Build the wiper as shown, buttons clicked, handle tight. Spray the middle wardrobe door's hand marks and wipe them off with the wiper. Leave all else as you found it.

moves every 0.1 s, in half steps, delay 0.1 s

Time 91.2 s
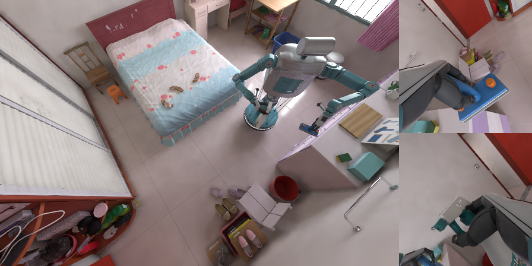C566 R626761416592500460461491409041t515511624i520571625m504565626e579788524 L720788389500600500550500587021t514474624i520438625m503438625e800733438

B522493488
B526491486
B531490483
B535489481
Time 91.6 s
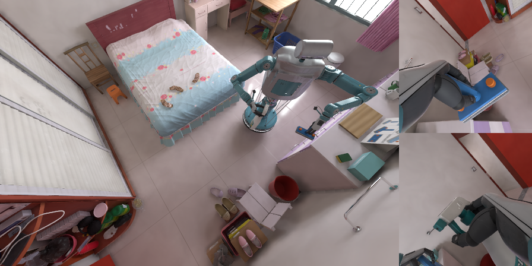C566 R616761410590500457457491410041t515511624i520571625m504564626e574788520 L710788380500600500553500585021t514474624i520438625m503438625e791733426

B539488479
B543487477
B546486475
B549484474
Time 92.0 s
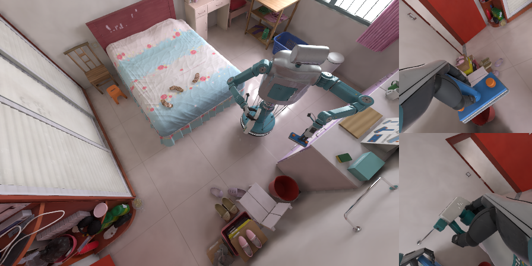C566 R599761400587500451451491413041t515511624i520571625m504564626e564788513 L690788364500600500558500581021t514474624i520438625m503438625e774733405

B552483472
B556482470
B558481469
B560481468
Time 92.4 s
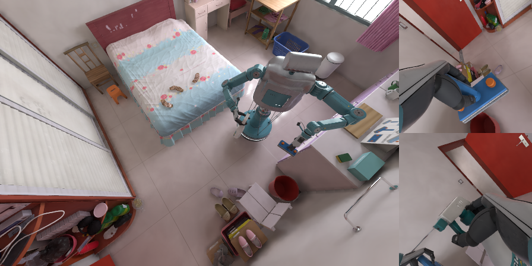C566 R574761389583500444444491418041t515511624i520571625m504565626e549788504 L662788345500600500565500576021t514474624i520438625m503438625e750733379

B563480466
B565479465
B566478464
B567478464
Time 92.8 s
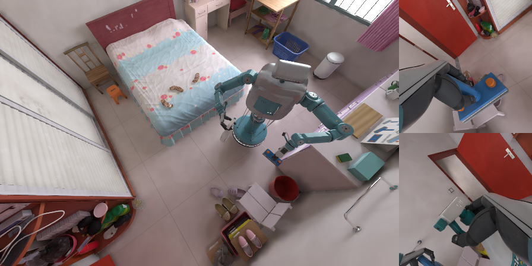C566 R544761378576500435436491424041t515511624i520571625m504565626e531788495 L627788325500600500573500569021t514474624i520438625m503438625e717733350

B568478463
B569478463
B569477463
B569477463
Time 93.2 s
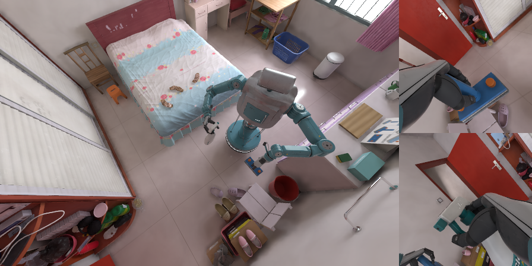C566 R510761370568500427427491432041t515511624i520571625m504565626e510788488 L586788308500600500580500560021t514474624i520438625m503438625e679733322

B569477463
B568478463
B567478463
B566479464
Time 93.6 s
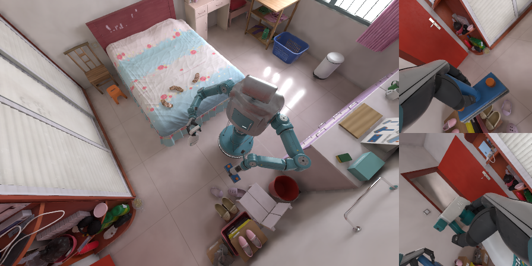C566 R474761366560500420420491441041t515511624i520571625m504565626e488788484 L542788296500600500586500550021t514474624i520438625m503438625e636733299

B565479465
B563480467
B560481468
B558481469
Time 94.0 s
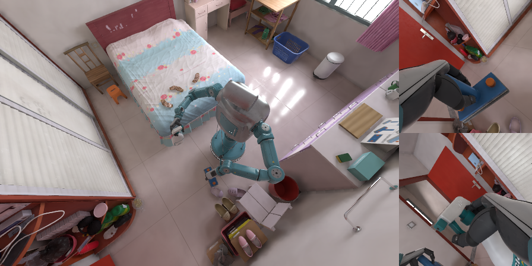C566 R440761366550500414414491450041t515511624i520571625m504565626e467788481 L501788289501600500591499541021t514474624i520438625m503438625e594733282

B556482470
B553483471
B549484473
B546486475
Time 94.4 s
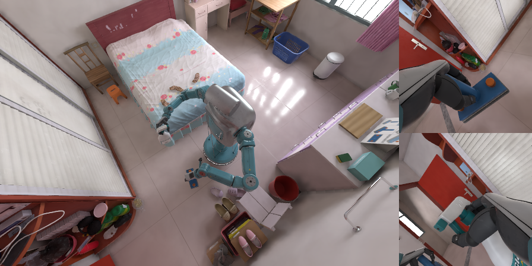C566 R411761369542500409410491458041t514511624i520571625m504565626e449788481 L464788287501600500595499532021t514474624i520438625m503438625e557733271

B542487477
B539488479
B535489482
B531491484
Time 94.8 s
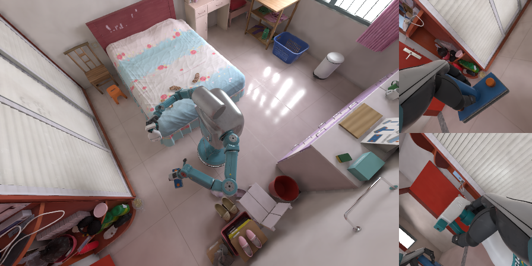C566 R390761374535500406407491465041t514511624i520571625m504565626e435788483 L436788287501600500597499525021t514474624i520438625m503438625e527733265

B526492486
Li500517493m502514493 B522493488
B518495490
B513496493
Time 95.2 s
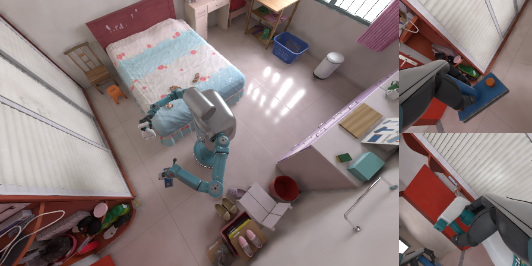C566 R376761377531500405405491469041t514511624i520571625m504565626e427788484 L419788289500600500598500520021t514474624i520438625m503438625e509733262

B508497496
B504499498
B504501496
B509504489
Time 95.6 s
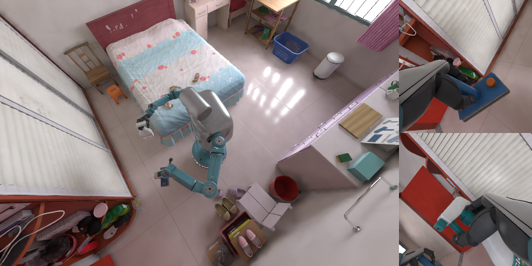C566 R372761379530500405405491470041t514511624i520571625m504565626e424788484 L413788290500600500598500519021t514474624i522438625m504438625e502733261

B518507480
B527510472
B535513464
B542515456
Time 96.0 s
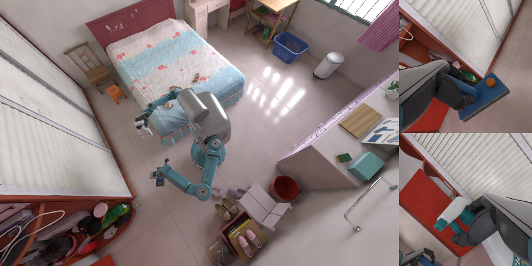C566 R366761381524500403403491476041t515511624i520571625m504564626e424788483 L402788289500600500599500513021t514474624i522438625m504438625e490733256

B548517450
B553518444
B558519440
B561520436
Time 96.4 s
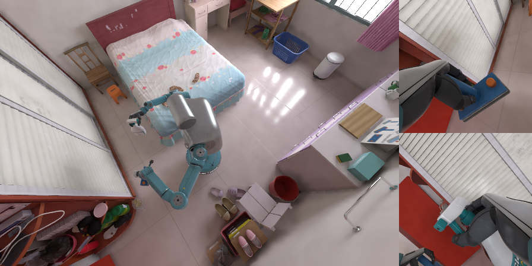C566 R351761386511500401401491489041t515511624i520571625m504565626e422788480 L375788291500600500600500500021t514474624i522438625m504438625e452733245

B563521434
B564521433
B564520433
B563520434
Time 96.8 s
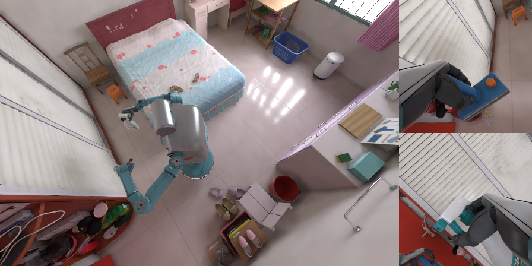C566 R328761400489500401401491511041t515511624i520571625m504565626e418788476 L330788301500600500597500478021t514474624i522438625m504438625e400733240

B560520436
B556519440
B552518445
Lt505467487 B547516451
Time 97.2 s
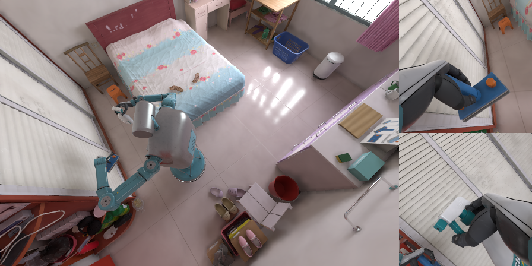C566 R311761416469500405405491531041t515511624i520571625m504565626e414788473 L293788319501600500591499459021t514474624i522438625m504438625e350733245

B541514457
B534512464
B526510472
B518507481
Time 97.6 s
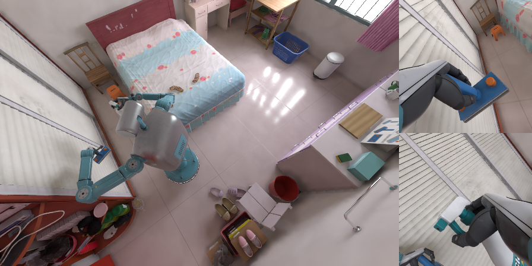C566 R301761430456500410410491543041t515511624i520571625m504565626e411788471 L270788336501600500585499447021t515474624i522438625m504438625e316733254

B509504490
hold
hold
hold
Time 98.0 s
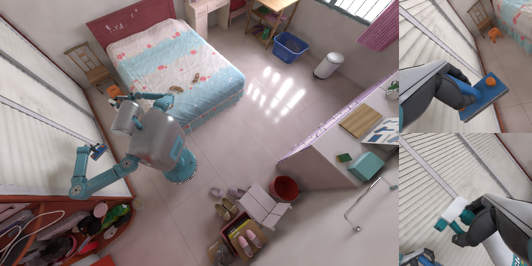C566 R298761433453500412412491547041t514511624i520571625m504565626e410788471 L264788341500600500583499444021t515474624i522437625m504438625e307733258

hold
hold
hold
R494496497502508500500 L508518503
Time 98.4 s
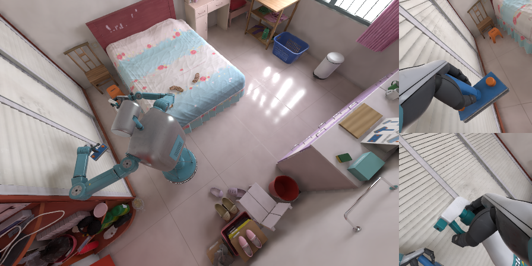C566 R299761433453500412412491547041t515511624i520571625m504565626e411788471 L265788341500600500583500444021t515474624i522437625m504438625e308733257

R485494494502518500500 L513542506500498500500
R477492489502526502500e476554449 L521564509
R473490489502532502500 L525576511500498500500
R469492492502538500500 L527584511500498500500
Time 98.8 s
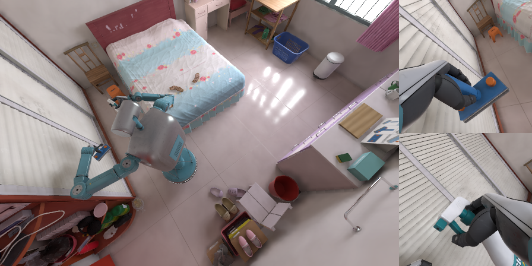C566 R295760432444500417418491556041t515511624i520571625m504564626e408793467 L267796342500600500583499444021t515474624i522437625m504438625e307736258

R467490492502538500500 L527586511500496500500
R467490490502538502500 L529588512e492542519
R467490490502538500500t503508500m500499499e443536386 L529586514502498502500e491542521
R467490488502538500500e449520403 L529586514502498502500
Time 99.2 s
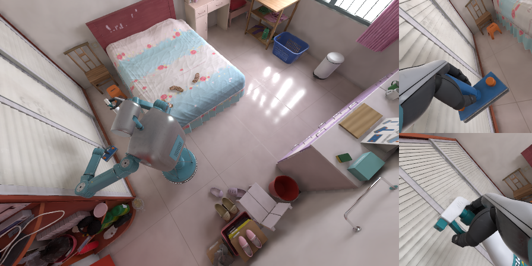C566 R287759431423500436436491576041t515512624i520571625m504565626e397808442 L273815345501600499584499446021t515474624i522437625m504438625e305745262

R465490486502538500500e453508420 L529586512500496500500
R465492486502538500500e454502428 L529586512
R465492488502538500500e454496432 L527586511500498500500
R465490488504538500500e453490436 L527588513500498500500
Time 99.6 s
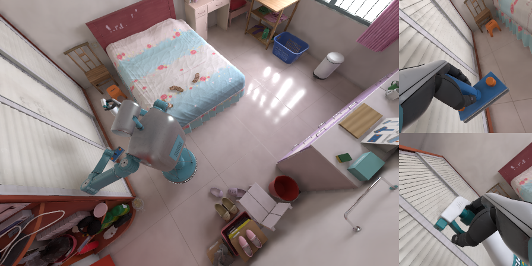C566 R279758430408500460460492591041t515511624i520571625m504564625e387811423 L279834348500600500585500448021t516474624i522437625m504438625e304756268

R465490486504538500500e454484444 L529586514502496500500
R463490485502538500500e451478456 L529586512
R463490487502538498500e447472469 L529586512500498502500
R463490487502538498500e444468483 L529586514500498502500
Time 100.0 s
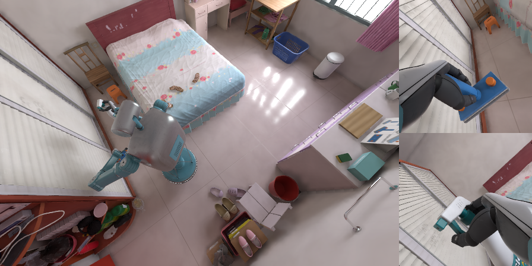C566 R271757428401499487487491599041t515511624i520571625m504564625e377808411 L285853351501600500586500450021t516474624i522437625m504438625e305768274

R465490490502538500500e440464495 L529586514500498500500
R463490489502538500500e435456502 L527586511500496500500
R463490487502536498500e431448504 L527584511
R471490490502530498500e439450505 L523570511t502467487i498518494
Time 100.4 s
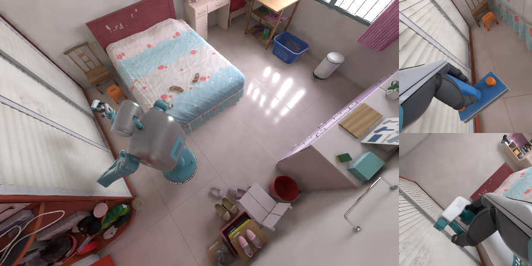C566 R263756427401499515515491598041t515511624i520571625m504564625e364800408 L290872353500600500588500452021t516474624i522437625m504438625e310781282

R479490493500524498500e453456504 L519552508500498500500
R488492497500514498500e471472503 L512528503
hold
L500500500
